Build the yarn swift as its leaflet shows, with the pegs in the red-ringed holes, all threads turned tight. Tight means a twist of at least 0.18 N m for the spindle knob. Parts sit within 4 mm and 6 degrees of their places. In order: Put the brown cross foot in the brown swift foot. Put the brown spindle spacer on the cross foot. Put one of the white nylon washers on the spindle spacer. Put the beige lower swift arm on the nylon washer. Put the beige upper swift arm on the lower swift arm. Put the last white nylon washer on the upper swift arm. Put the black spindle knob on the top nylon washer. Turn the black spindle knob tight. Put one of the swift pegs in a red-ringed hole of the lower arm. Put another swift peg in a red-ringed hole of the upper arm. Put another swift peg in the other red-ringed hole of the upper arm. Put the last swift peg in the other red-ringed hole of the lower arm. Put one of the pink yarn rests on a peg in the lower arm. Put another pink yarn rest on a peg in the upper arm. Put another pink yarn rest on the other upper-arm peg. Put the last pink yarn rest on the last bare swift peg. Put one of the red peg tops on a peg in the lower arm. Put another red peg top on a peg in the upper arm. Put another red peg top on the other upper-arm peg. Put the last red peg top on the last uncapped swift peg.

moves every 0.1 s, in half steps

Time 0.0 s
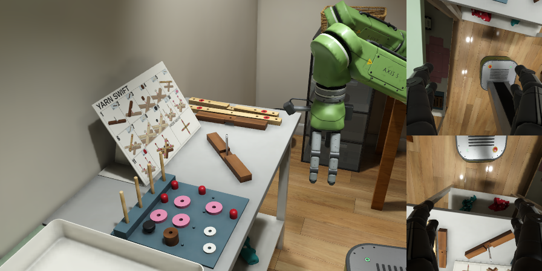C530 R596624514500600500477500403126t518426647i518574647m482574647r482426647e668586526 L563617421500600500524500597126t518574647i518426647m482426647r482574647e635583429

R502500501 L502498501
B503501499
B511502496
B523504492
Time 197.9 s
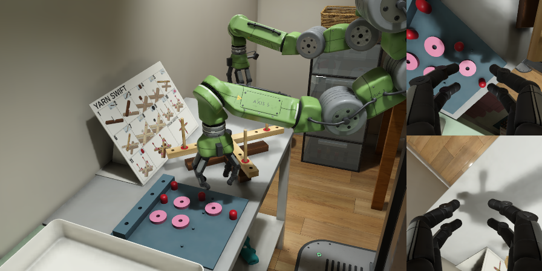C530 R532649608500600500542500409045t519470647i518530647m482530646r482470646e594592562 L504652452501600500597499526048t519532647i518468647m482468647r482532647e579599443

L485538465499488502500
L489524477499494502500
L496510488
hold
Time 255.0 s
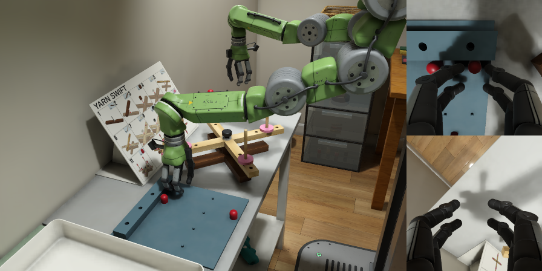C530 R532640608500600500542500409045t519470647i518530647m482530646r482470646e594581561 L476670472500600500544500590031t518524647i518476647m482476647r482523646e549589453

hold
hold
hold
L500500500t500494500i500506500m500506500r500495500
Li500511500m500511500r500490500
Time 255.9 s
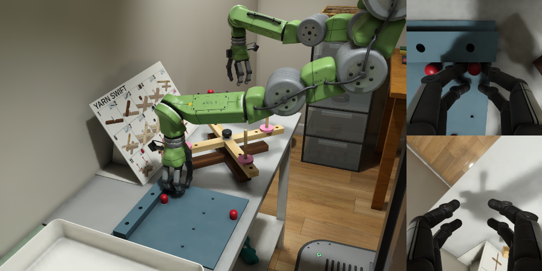C530 R532640608500600500542500409045t519470647i518530647m482530646r482470646e594581561 L476671472500600500543500590019t519517647i518482648m482486647r482515646e548589453

Lt500493497i500513495m500508497r500492497
Lm500507497
hold
L502496501t500492497
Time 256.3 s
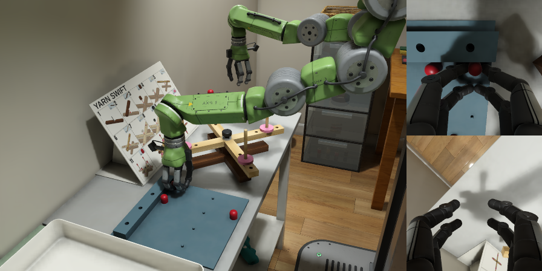C530 R532640608500600500542500409045t519470647i518530647m482530646r482470646e594581561 L476671472500600500543500590017t519517647i518484646m482493643r482508644e548589453

L506482502
L513464507500502500500
L532450518500508500500
L551444531500516500500
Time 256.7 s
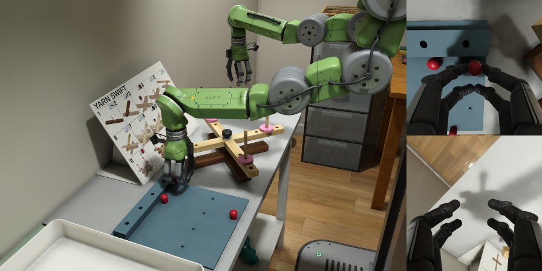C530 R532641608500600500542500409045t519470647i518530647m482530646r482470646e594581561 L477666473500600500545500590017t519517647i518484646m482493643r482507644e552589453

L568444541500524500500
L576444548500528500500
L580448549499530497500
Re497498501 L582450550499530497500e550498503
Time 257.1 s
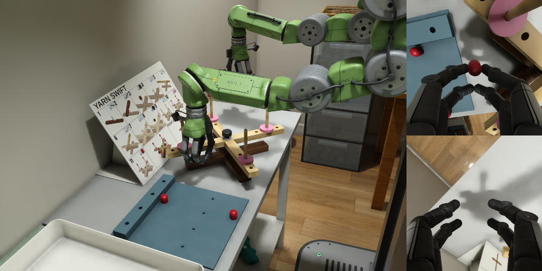C530 R532640608500600500542500409045t519470647i518530647m482530646r482470646e594581562 L493652484499600500562501579017t519517646i518484646m482493643r482507644e565588454

L581454552501528498500e548498502
L581454552501528498500e544494501
L583454553501530498500
L584456551499530497500
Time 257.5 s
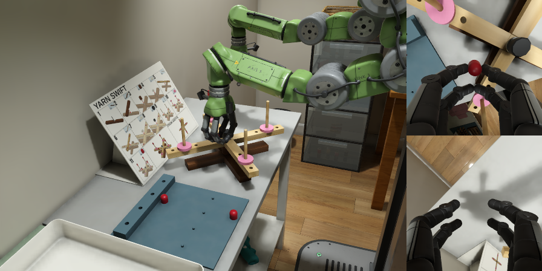C530 R532640608500600500542500409045t519470647i518530647m482530646r482470646e594580562 L508644493499600500575501566017t519517646i518484646m482493643r482507644e576587453

L584456551499530497500
L583454553501530498500
R501498498 L583454553501530496500
L583454553501528496500e517488506
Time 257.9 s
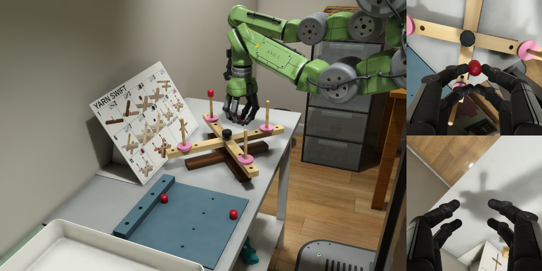C530 R532641608500600500542500409045t519470647i518530647m482530646r482470646e594580562 L528633506499600500589501546017t519517646i518484646m482493643r482507644e583583453

L583454553501528498500e513496511
L582456550499528497500e510494514
L575458546499526497500e507488515
L564464540501520498500e505490515
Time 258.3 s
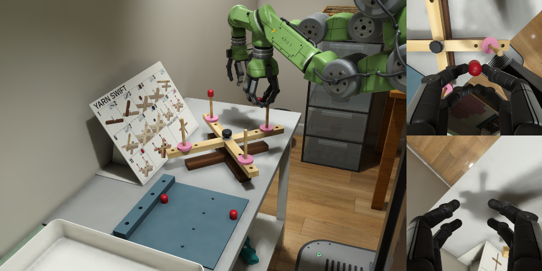C530 R532640608500600500542500409045t519470647i518530647m482530646r482470646e594580562 L544623517499600500596501527017t519517646i518484646m482493643r482507644e586582455

L547474529501512498500e503492516
L532484518e500492511
L516492508e500494506
Le499498504
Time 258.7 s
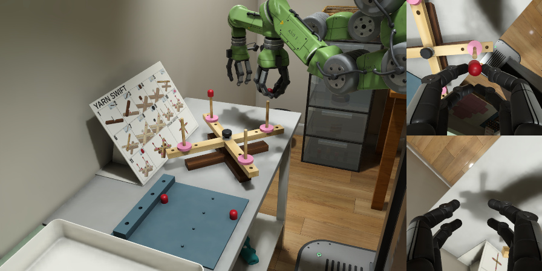C530 R532641608500600500542500409045t519470647i518530647m482530646r482470646e594580562 L551619521500600500597500522017t519517646i518484646m482493643r482507644e587580457

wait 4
L501500496
hold
hold
L501498496
hold
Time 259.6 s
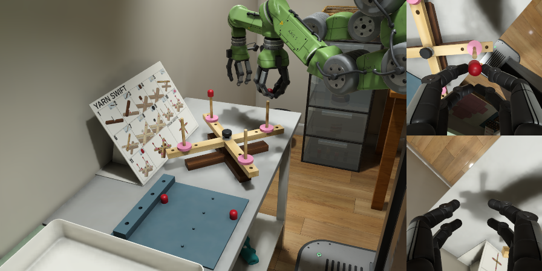C530 R532641608500600500542500409045t519470647i518530647m482530646r482470646e594580562 L551620521500600500597500522017t519517646i518484646m482493643r482507644e587581457

L501500498
L500508506
L500516513
L499520510
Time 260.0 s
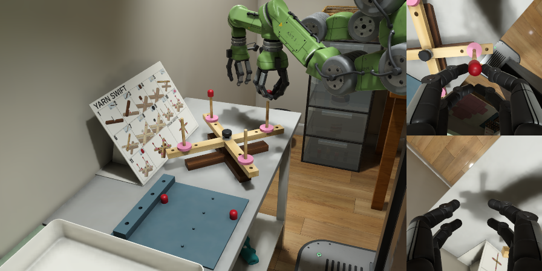C530 R532641608500600500542500409045t519470647i518530647m482530646r482470646e594580562 L551622523500600500597500522017t519517646i518484646m482493643r482507644e586582458

L501520504
L502516501
L501512496
L501512496
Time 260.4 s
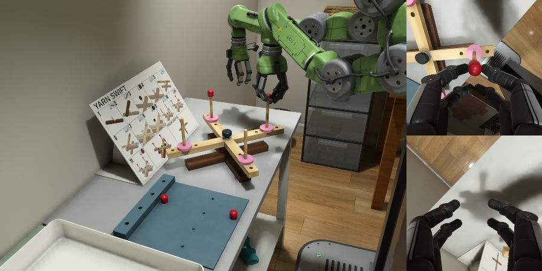C530 R532641608500600500542500409045t519470647i518530647m482530646r482470646e594580562 L551625524500600500597500522017t519517646i518484646m482493643r482507644e586584458

L501512496
hold
hold
hold
L503504499t500494498i500508498m500501500
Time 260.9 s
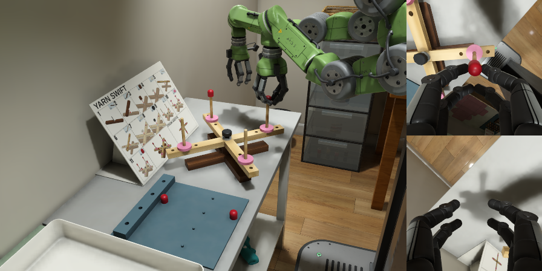C530 R532641608500600500542500409045t519470647i518530647m482530646r482470646e594580562 L551627523500600500597500522017t519517646i518484646m482493643r482507644e586585458

L503510499t500498499i500503499
L501510496t500501500i500499500m500499500r500501500
L501506496t500502500i500499500m500498500r500502500
Lt500502500i500498500m500497500r500503500
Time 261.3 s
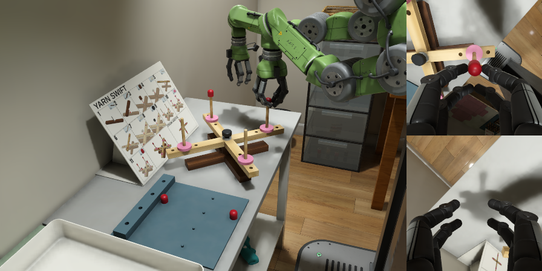C530 R532641608500600500542500409045t519470647i518530647m482530646r482470646e594580562 L551629523500600500597500522020t519519647i518483647m482492643r482508644e586586458

L501496498t500502500i500498500m500497500r500503500
L501480498t500505500i500495500m500492501r500508501
L498462495i500494500m500489502r500511502
L479452480500496500500t500503500m500489502r500511502
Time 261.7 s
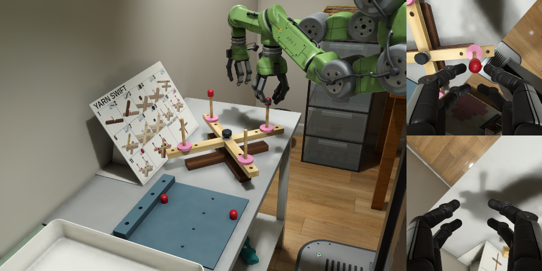C530 R532641608500600500542500409045t519470647i518530647m482530646r482470646e594580562 L551626524500600500598500522026t519522647i518480647m482487644r482513644e586583458

L458456462500488500500m500492502r500508502
L437478444500480500500m500495501r500505501
L424504433500476500500m500497501
Re497498501 L419524429500474500500e483522488
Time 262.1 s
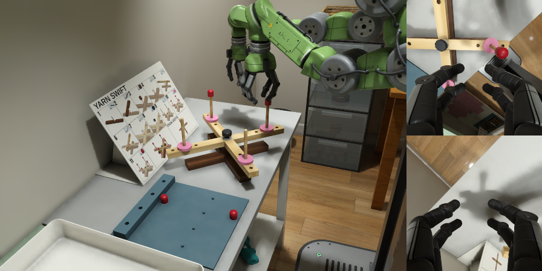C530 R532641608500600500542500409045t519470647i518530647m482530646r482470646e594580562 L538620513500600500594500534032t519524647i518476647m482477646r482523646e584580455

L420532432499472502500
Re499508502 L421536434499472502500e489514496
L423536435499472502500
L424540433499474502500
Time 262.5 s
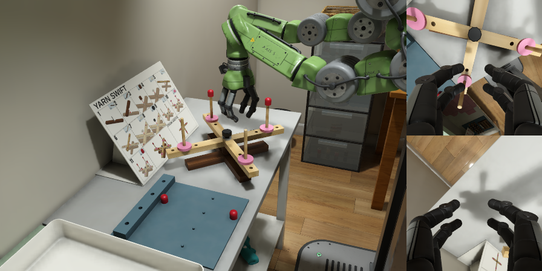C530 R532641608500600500542500409045t519470647i518530647m482530646r482470646e594581562 L521628499501600500585499553032t519524647i518476647m482477646r482523646e580584453

L424542433499474502500
L423542435499472502500
L423542435499472502500
L421542434499472502500
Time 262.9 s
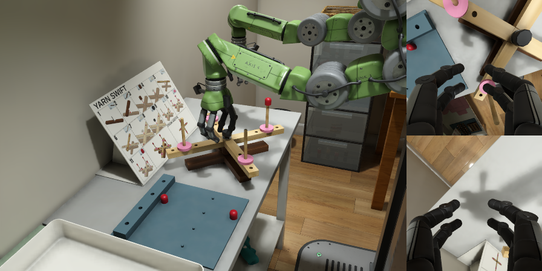C530 R532640608500600500542500409045t519470647i518530647m482530646r482470646e594581562 L507636487501600500574499567032t519524647i518476647m482477646r482524646e573587452

L423542435499474504500
L423540437499474504500
L423540437499472502500
L423540437501472503500
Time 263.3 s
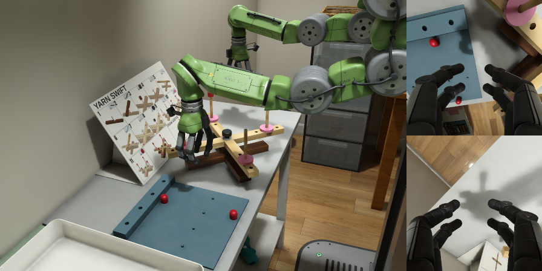C530 R532640608500600500542500409045t519470647i518530647m482530646r482470646e594581562 L488646472501600500557499582032t519524647i518476647m482477646r482524646e561588451

L425540436499474504500
L431538442499478504500
L439532451499482502500
L456522463499490502500
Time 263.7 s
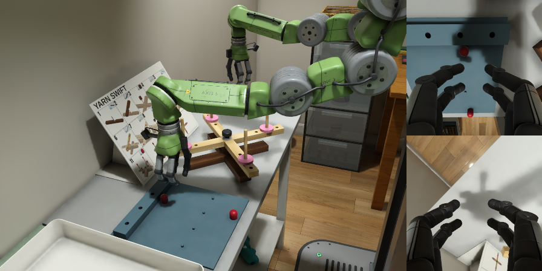C530 R532640608500600500542500409045t519470647i518530647m482530646r482470646e594581561 L474654461501600500544499590032t519524647i518476647m482477646r482524646e549587448

L472512477499496504500
L489506490
hold
hold
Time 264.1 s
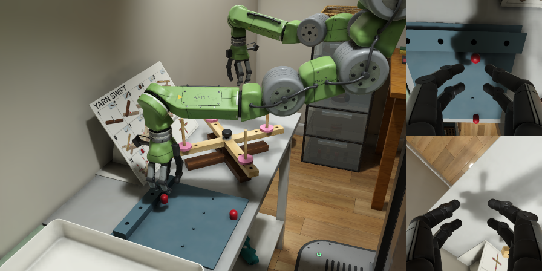C530 R532640608500600500542500409045t519470647i518530647m482530646r482470646e594581561 L469656456500600500541500591032t519524647i518476647m482477646r482524646e546586447

hold
hold
hold
L501498503
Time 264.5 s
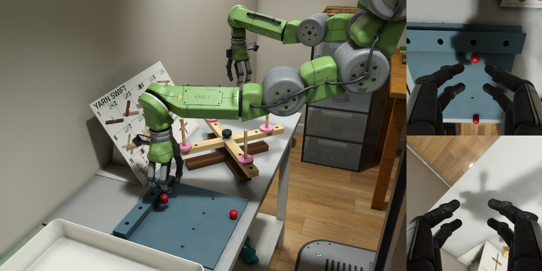C530 R532641608500600500542500409045t519470647i518530647m482530646r482470646e594581561 L469656456500600500541500591032t519524647i518476647m482477646r482524646e546586447

hold
hold
hold
L502512501
L502526501
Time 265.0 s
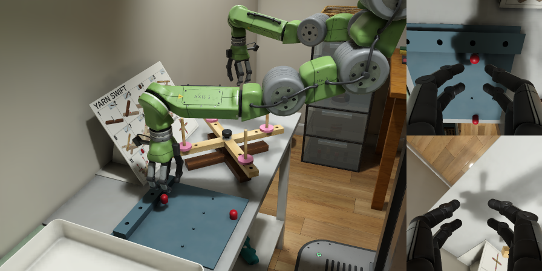C530 R532640608500600500542500409045t519470647i518530647m482530646r482470646e594581561 L469656457500600500541500591032t519524647i518476647m482477646r482524646e545586447

L504534499
L503536499
L503538499
L503536499
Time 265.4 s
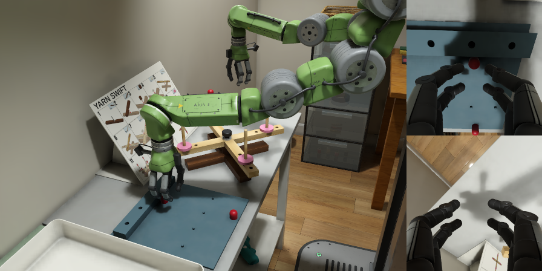C530 R532640608500600500542500409045t519470647i518530647m482530646r482470646e594581561 L469665457500600500541500591032t519524647i518476647m482477646r482524646e545588448

L502528501
L502522501
L503512499
hold
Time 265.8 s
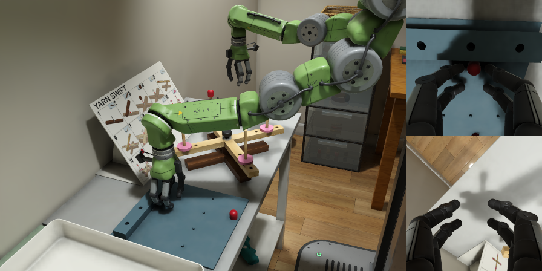C530 R532640608500600500542500409045t519470647i518530647m482530646r482470646e594581561 L469670457500600500541500591032t519524647i518476647m482477646r482524646e544589448

hold
hold
hold
L502500501t500497500i500503500m500502500r500498500
Lt500491500i500509500m500508500r500492500
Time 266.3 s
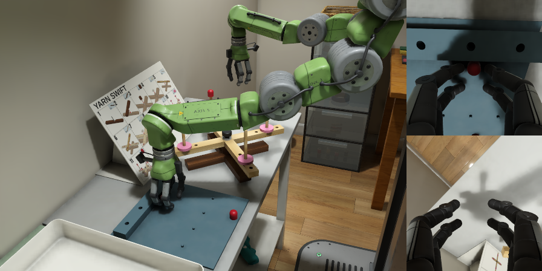C530 R532640608500600500542500409045t519470647i518530647m482530646r482470646e594581561 L469671457500600500541500591031t519523647i518476647m482477646r482523646e544589448

Lt500498500i500503499m500502500r500499500
L501498498t500495498i500508497m500508498r500493498
Lt500496500i500504500m500503500r500497500
Lm500504501
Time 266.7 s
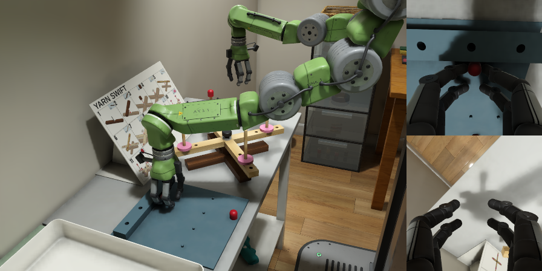C530 R532640608500600500542500409045t519470647i518530647m482530646r482470646e594581561 L469671457500600500541500591019t519517647i518482646m482484646r482517646e544589448

Lt500502501i500498501m500503501r500498501
Lr500496501
Lt500495498i500506498m500504498r500497499
L502498501t500490497i500512496m500507496r500493497
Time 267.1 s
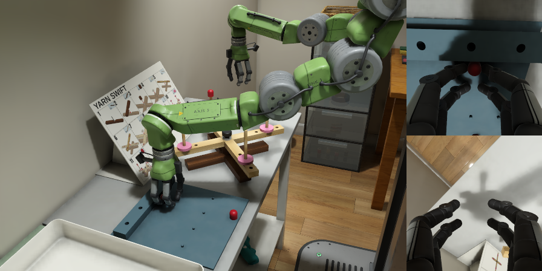C530 R532640608500600500542500409045t519470647i518530647m482530646r482470646e594581561 L469671457500600500541500591021t519518647i518482647m482487646r482514647e544589448

L503482503t500490497i500512496m500508496r500493496
L506466508500504500500i500512496
L510450525500514500500m500503500
L514442539500526500500m500501500r500499500
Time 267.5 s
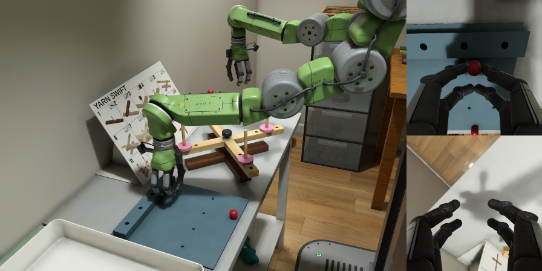C530 R532640608500600500542500409045t519470647i518530647m482530646r482470646e594581561 L470663461500600500547500588017t519516646i518483646m482493643r482508643e546588449

L515438548500532500500
L517436548501534498500
L516436550501536498500
L516438550501536498500
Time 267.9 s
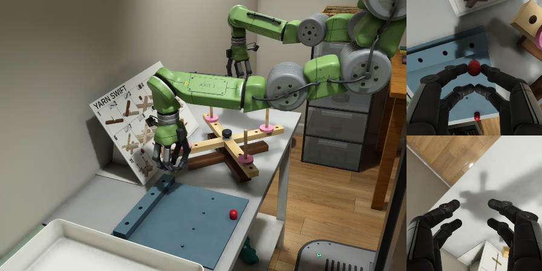C530 R532641608500600500542500409045t519470647i518530647m482530646r482470646e594581561 L473650471499600500568500573017t519516646i518483646m482494643r482508643e549586452

L516438550500534500500
L516440550500534500500
L516438550501536498500
L516438550501536498500e494478523
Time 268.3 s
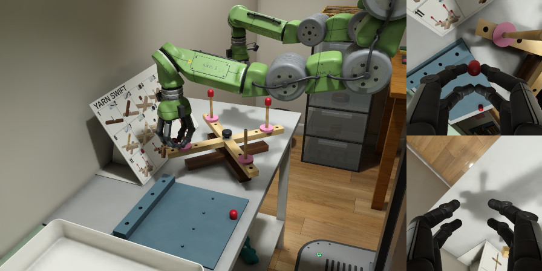C530 R532640608500600500542500409045t519470647i518530647m482530646r482470646e594581561 L476638481499600500583501556017t519516646i518483646m482493643r482508643e550581456

L516438550501534498500e494480523
L516440550501534498500
L515440548500532500500
L515448541500528500500
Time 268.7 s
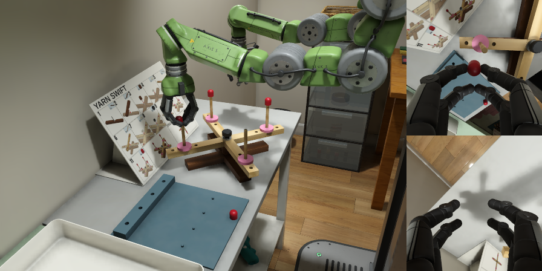C530 R532641608500600500542500409045t519470647i518530647m482530646r482470646e594581561 L479624493499600500595501531017t519516646i518483646m482493643r482508643e549576461

L512458532501518498500
L507472522501508498500
L503486510
hold
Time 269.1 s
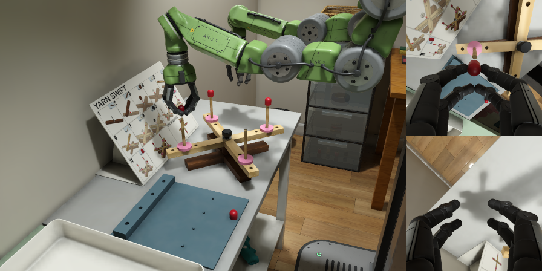C530 R532641608500600500542500409045t519470647i518530647m482530646r482470646e594581561 L481619497500600500597500525017t519516646i518483646m482493643r482508643e549573464

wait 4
L503498497
hold
hold
hold
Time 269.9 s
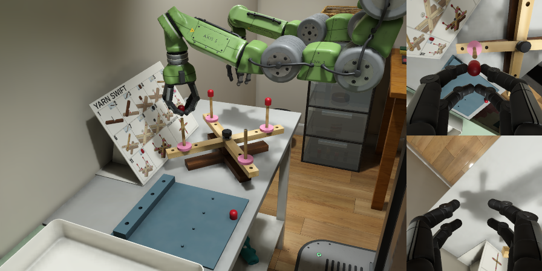C530 R532641608500600500542500409045t519470647i518530647m482530646r482470646e594581561 L481619497500600500597500525017t519516646i518483646m482493643r482508643e549572464

L501508504
L500518513
L500522511
L500520506
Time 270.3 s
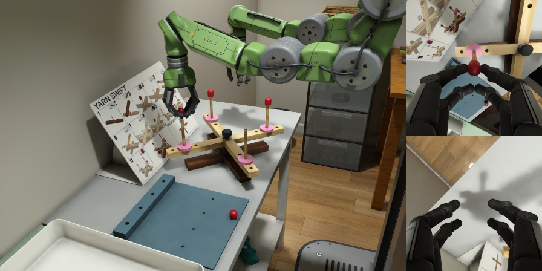C530 R532641608500600500542500409045t519470647i518530647m482530646r482470646e594581561 L480623499500600500597500525017t519516646i518483646m482493643r482508643e548574465

L502516501
L503512499
L503512497
L503510499
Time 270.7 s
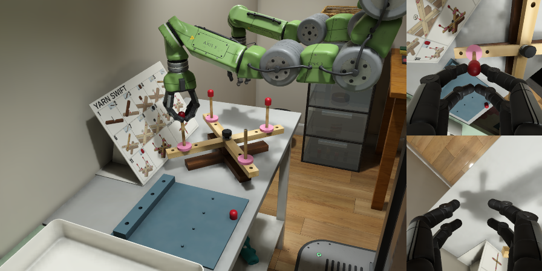C530 R532640608500600500542500409045t519470647i518530647m482530646r482470646e594581561 L480626499500600500597500525017t519516646i518483646m482493643r482508643e548575465

L503506499
hold
hold
hold
L501504498t500496499i500506498
